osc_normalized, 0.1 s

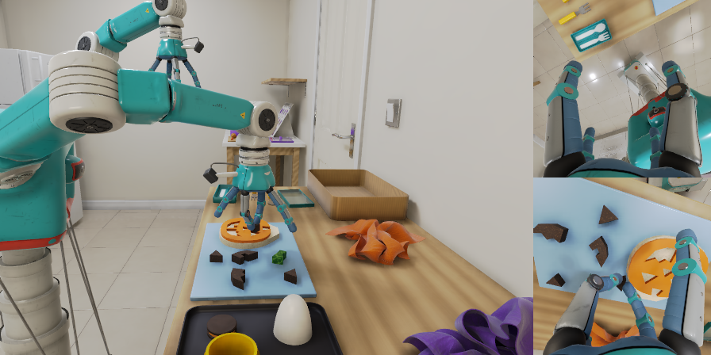R 494 -459 71, 0 0 -100, 77 63 0, 5, tips 0 -9 123, 87 0 116, 0 10 124, -87 0 116. L 416 -51 344, 0 0 -100, 0 -100 0, 126, tips 0 73 123, 73 0 123, 0 -73 123, -73 0 123. Base. Camera 229 -1073 332, 42 88 -24, 90 -43 2

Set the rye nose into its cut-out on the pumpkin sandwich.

[0.010, 0.054, 0.000, 0.002, -0.001, 0.282, 1.00, 0.000, 0.000, 0.000, 0.000, 0.000, 0.000, 0.000, 0.000, 0.000, 0.000, 0.000, 0.000, 0.000, 0.000, 0.000, 0.000, 0.000, 0.000, -1.00, 0.000, 0.000, 0.000, 0.000, 0.000, 0.000, 0.000, 0.000, 0.000, 0.000, 0.000, 0.000, 0.000, 0.000, 0.000]
